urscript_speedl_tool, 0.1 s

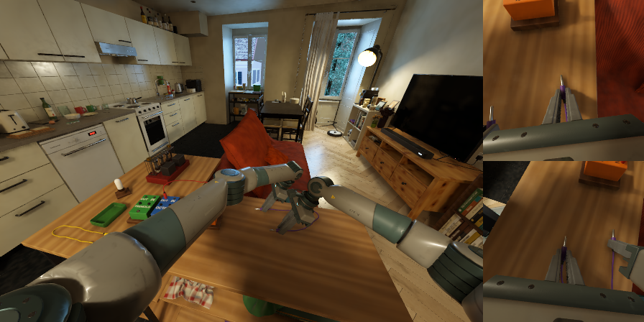R 170 596 453, -42 91 1, 3 0 100, 12. L 119 631 608, -43 91 1, 3 0 100, 12. Base. Head 25 29. Camera 647, 0 50 87, 100 0 0

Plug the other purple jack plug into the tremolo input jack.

speedl(in_tool([0.021, 0.020, -0.022, 0.00, 0.00, 0.00]), a=5) # right
rq_move(255) # right
speedl(in_tool([0.042, 0.020, -0.067, 0.00, 0.00, 0.00]), a=5) # left
rq_move(255) # left
set_base([0.000, 0.000, 0.00])
set_head([0.00, 0.00])
